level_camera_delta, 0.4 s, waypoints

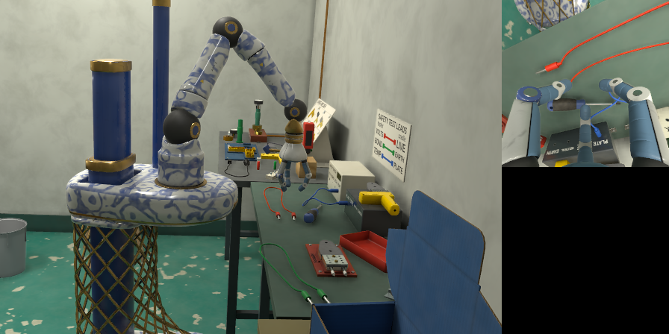R 159 485 1670, 1 100 0, 74 -1 67, 48, tips 0 -32 147, 28 16 147, -28 16 147. Base. Camera 573, 1 25 97, 100 -5 0

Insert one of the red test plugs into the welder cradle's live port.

R466515454499547501499t500500500i499500500m500500500 B500500500
